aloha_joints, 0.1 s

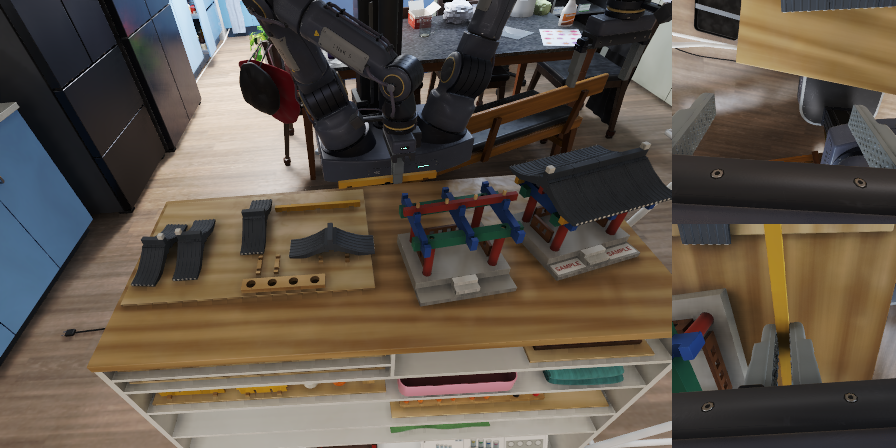R joints -3 26 31 109 -34 65 145, 385 -78 138, 0 -1 -100, -100 5 0, 9. L joints 1 -5 -10 94 -21 87 -10, 340 372 287, 0 0 -100, 0 -100 0, 110. Torso joints 539. Base. Camera 1066 -274 650, -73 5 -68, 14 99 -8
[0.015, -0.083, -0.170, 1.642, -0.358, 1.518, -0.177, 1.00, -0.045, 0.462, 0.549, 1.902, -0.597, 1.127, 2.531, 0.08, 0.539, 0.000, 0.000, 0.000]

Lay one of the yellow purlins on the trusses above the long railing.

[0.015, -0.084, -0.170, 1.642, -0.357, 1.520, -0.178, 1.00, -0.138, 0.565, 0.543, 1.727, -0.609, 1.217, 2.546, 0.00, 0.539, 0.000, 0.000, 0.000]
